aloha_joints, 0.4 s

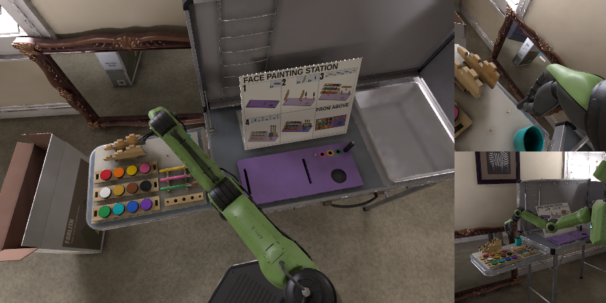R joints 59 19 54 -76 16, 732 -376 864, 4 -1 -100, 88 -48 4, 6, tips 15 33 124, 16 61 125, 6 45 63, -10 43 56. Torso joints 564. Base. Camera 244 -137 1691, 24 -33 -91, -83 -56 -2
[1.026, 0.323, 0.948, -1.330, 0.281, 0.06, 0.015, 0.033, 0.124, 0.016, 0.061, 0.125, 0.006, 0.045, 0.063, -0.010, 0.043, 0.056, 0.564, 0.000, 0.000, 0.000]

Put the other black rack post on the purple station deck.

[0.925, 0.424, 1.383, -1.510, 0.426, 0.00, 0.016, 0.046, 0.119, 0.017, 0.049, 0.121, 0.006, 0.045, 0.063, -0.010, 0.042, 0.056, 0.564, 0.000, 0.000, 0.000]
